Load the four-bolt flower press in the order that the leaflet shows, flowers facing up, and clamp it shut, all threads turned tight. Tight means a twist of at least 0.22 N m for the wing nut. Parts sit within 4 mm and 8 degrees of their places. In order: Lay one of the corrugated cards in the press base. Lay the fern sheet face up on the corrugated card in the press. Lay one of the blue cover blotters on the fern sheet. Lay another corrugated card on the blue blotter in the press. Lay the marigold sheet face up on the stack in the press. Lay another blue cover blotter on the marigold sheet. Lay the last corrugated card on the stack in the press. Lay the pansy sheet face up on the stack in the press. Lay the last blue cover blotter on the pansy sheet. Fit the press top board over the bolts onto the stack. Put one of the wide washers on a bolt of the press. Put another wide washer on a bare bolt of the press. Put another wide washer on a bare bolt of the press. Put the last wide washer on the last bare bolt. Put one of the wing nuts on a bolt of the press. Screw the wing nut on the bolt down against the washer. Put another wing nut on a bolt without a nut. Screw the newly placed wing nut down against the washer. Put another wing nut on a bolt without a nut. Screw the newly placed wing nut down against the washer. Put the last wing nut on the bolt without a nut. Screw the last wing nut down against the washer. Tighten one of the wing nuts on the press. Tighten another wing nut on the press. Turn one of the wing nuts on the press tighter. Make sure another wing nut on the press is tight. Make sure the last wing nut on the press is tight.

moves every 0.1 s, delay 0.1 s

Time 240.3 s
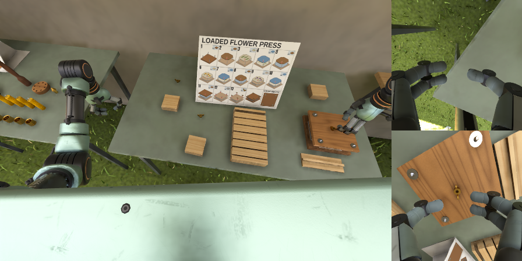C563 R653645330500600500447500415040t500471630i512528631m488528631e632582253 L402654351500600500592500538030t500524630i512477631m488477631e410614274

hold
B502502495
B507508481
B513514464
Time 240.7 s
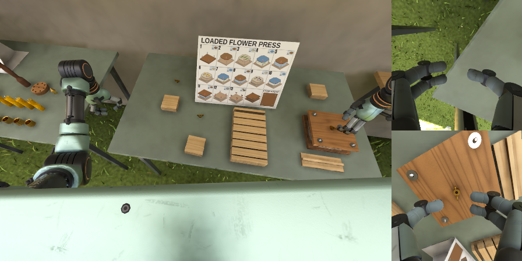C563 R653645330500600500447500415040t500471630i512528631m488528631e632582254 L402654351500600500592500538030t500524630i512477631m488477631e410614274

B517518453
B518519452
B514516462
B507508480
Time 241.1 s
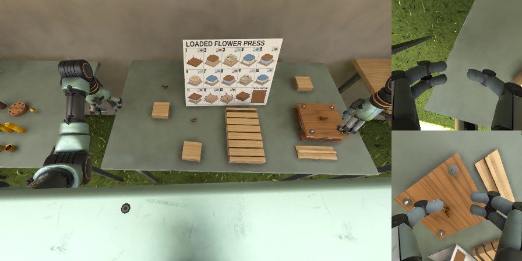C563 R653645330500600500447500415040t500471630i512528631m488528631e633582254 L402654351500600500592500538030t500524630i512477631m488477631e411614272

hold
hold
hold
hold
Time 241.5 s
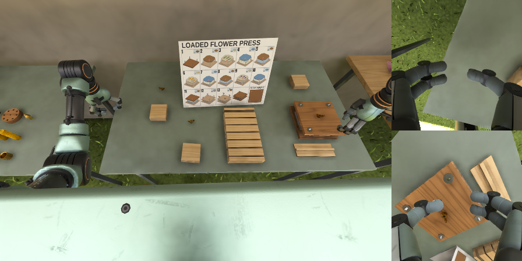C563 R653645330500600500447500415040t500471630i512528631m488528631e632581253 L402654351500600500592500538030t500524630i512477631m488477631e410614274

hold
hold
hold
hold
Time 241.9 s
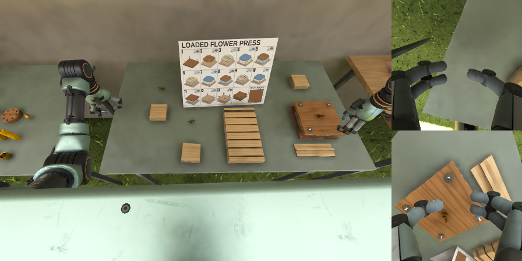C563 R653645330500600500447500415040t500471630i512528631m488528631e632582253 L402654351500600500592500538030t500524630i512477631m488477631e411614274

hold
R497499502500518500500t500502500i500498500m500498500
R495499506500537500500t500506500i500495500m500495500
R494499508500544500500
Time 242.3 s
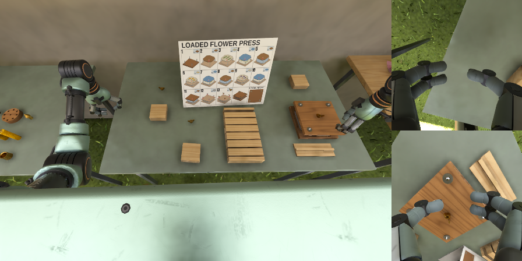C563 R652645331499600500432500426038t500472630i512527631m488527631e631582254 L402654351500600500592500538030t500524630i512477631m488477631e410614274

R494499507500543500500i500495500m500495500
R494500506500544500500t500502500i500496500m500496500
R495499506500544499500
R495499507500544500500t500502500i500498500m500498500
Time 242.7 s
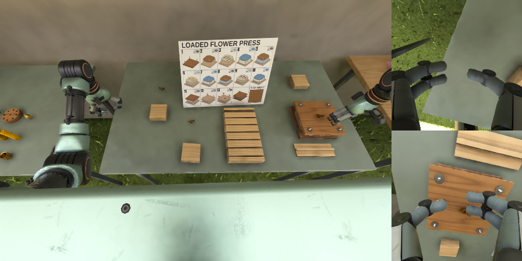C563 R650646335500600500401500483027t500477630i512521631m488521631e629586257 L402654351500600500592500538030t500524630i512477631m488477631e410614274

R495499507500544500500t500500499m500498499
R494499507500543500500t500502500m500499500
R495499507500544500500t500501499i500498499m500498499
R495499507500545500500t500499500i500500501m500500501
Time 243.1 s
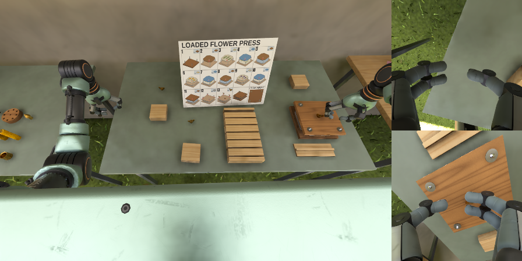C563 R648646338500600500412499547025t500478629i512520630m488520630e626590261 L402654351500600500592500538030t500524630i512477631m488477631e410614274

R495499507500544500500t500501500i500500501
R494500507500544499500i500501500
R494499506500543499500t500501500
R494499506500544500500
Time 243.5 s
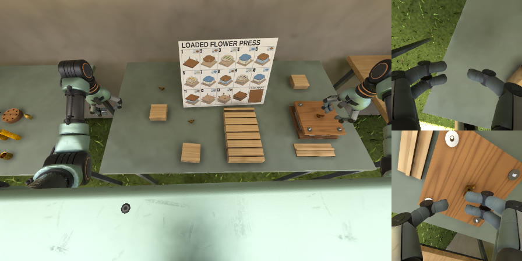C563 R646646342500600500459500591024t500479629i512520631m488520631e623592265 L402654351500600500592500538030t500524630i512477631m488477631e410614274

R495499507500545500500
R495500507500544500500
R495499507501541500500
R497499503501525500500
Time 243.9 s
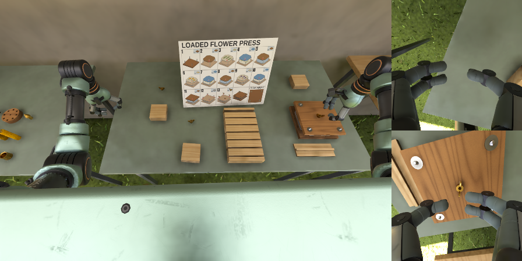C563 R644646345500600500524500597024t500479629i512520630m488520631e620594269 L402654351500600500592500538030t500524630i512477631m488477631e410614274

hold
hold
R499498499500500500500
hold
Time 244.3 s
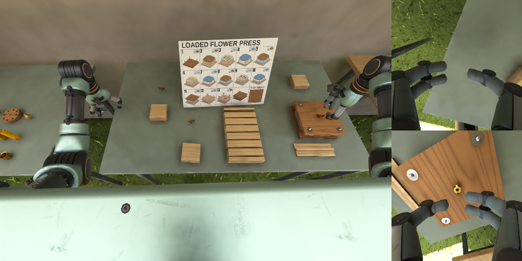C563 R643646346500600500538500593024t500479629i512520630m488520631e619594270 L402654351500600500592500538030t500524630i512477631m488477631e410614274

R499501499
R498511499500496499500
R496521500499492499500
R497523500500494500500
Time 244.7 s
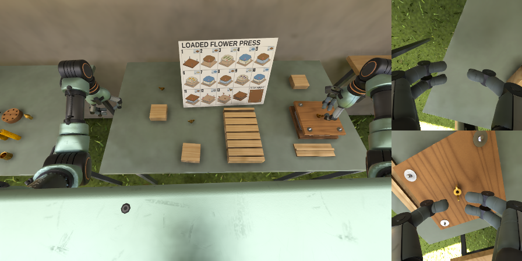C563 R643650346500600500534500594024t500479629i512520630m488520631e619595270 L402654351500600500592500538030t500524630i512477631m488477631e410614274

R499520500
R499515499
R499509499
hold
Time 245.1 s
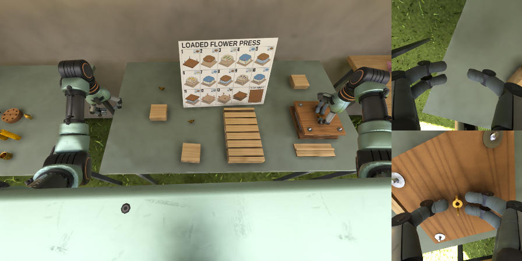C563 R642658347500600500531500595024t500479629i512520630m488520631e615598271 L402654351500600500592500538030t500524630i512477631m488477631e410614274

Rm500501500
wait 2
Rt500505501i500496501m500496501
hold
Ri500496500m500495500
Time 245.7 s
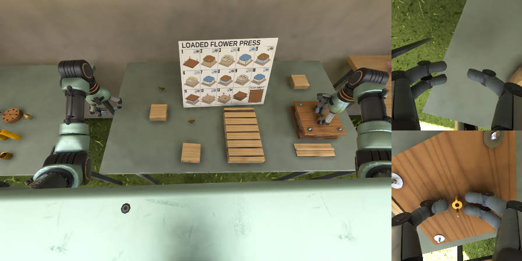C563 R643658347500600500531500595022t500480629i512520630m488519630e615598272 L402654351500600500592500538030t500524630i512477631m488477631e411614274

Rt500503500i500495500m500495500
Rt500503500i500495500m500495500
Ri500495500m500495500
Rt500503500i500495500m500495500
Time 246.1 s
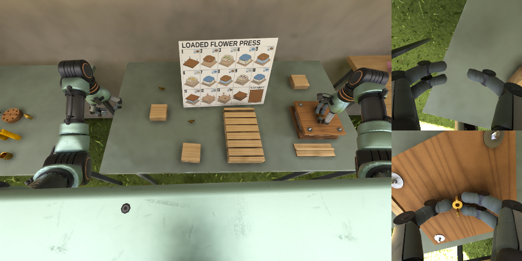C563 R643658347500600500531500595012t500485629i512514630m488513630e615598272 L402654351500600500592500538030t500524630i512477631m488477631e411614274

Rt500503500i500495500m500495500
Rt500498500i500495500m500501500
Rt500500499i500500499m500499500
Rt500502498i500500499m500498499
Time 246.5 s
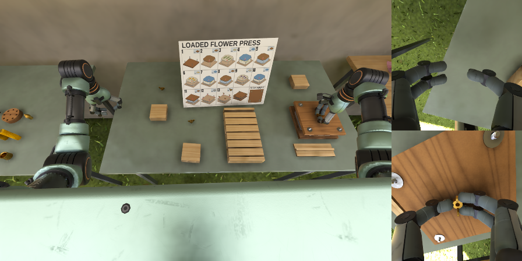C563 R643658347500600500531500595006t500486630i512509631m488510631e615598272 L402654351500600500592500538030t500524630i512477631m488477631e411614274

Rt500505498i500499499m500496499
Rt500505498i500498499m500496498
Rt500505498i500497499
hold
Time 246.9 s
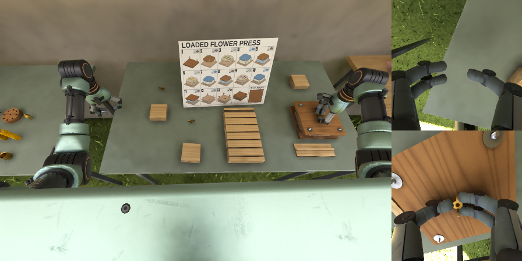C563 R643658347500600500531500595005t500487629i512510630m488510630e615598271 L402654351500600500592500538030t500524630i512477631m488477631e410614274

Ri500496499
Rm500496499
R499497498
R499492498
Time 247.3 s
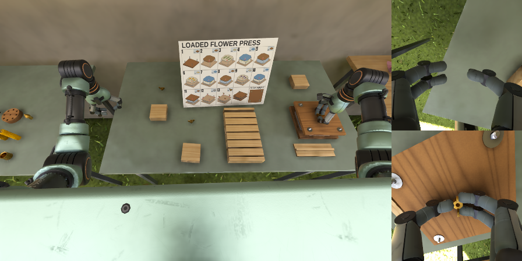C563 R643658347500600500531500595005t500487629i512509630m488509630e615598272 L402654351500600500592500538030t500524630i512477631m488477631e410614274

R499485500500495500500
R496478503500485500500
R492480506500474500500
R489488509500463500500
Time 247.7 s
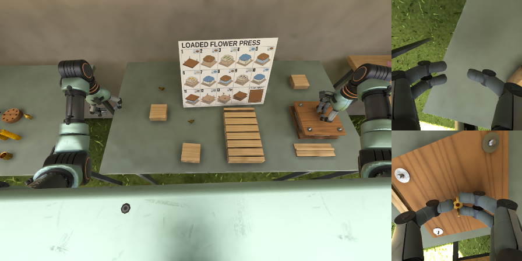C563 R642653347500600500521500598005t500487629i512509630m488510631e616597271 L402654351500600500592500538030t500524630i512477631m488477631e410614274

R487494510499457500500
R487495511499454500500
R487495511500454500500
R487495510500453500500
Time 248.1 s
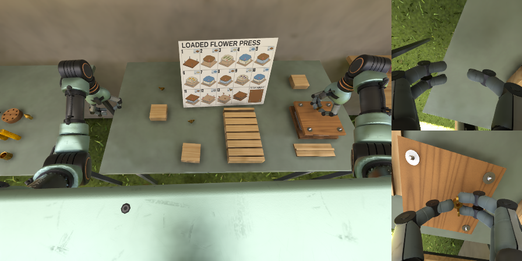C563 R637650352500600499462501592005t500487629i512509630m488510631e613598276 L402654351500600500592500538030t500524630i512477631m488477631e410614274

R488496510500454500500
R487497510500454500500
R487497510500454500500
R488499510500454500500
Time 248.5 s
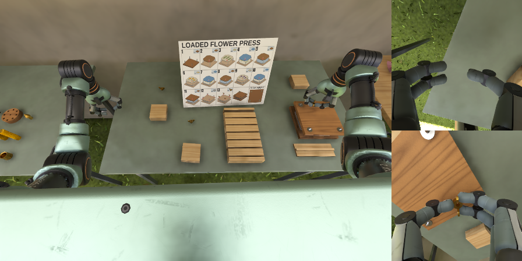C563 R632648357500600500411501546005t500487629i512509630m488510631e609598281 L402654351500600500592500538030t500524630i512477631m488477631e410614274

R488500510500454500500
R488502509500454500500
R489504509500454500500
R489507509500453500500
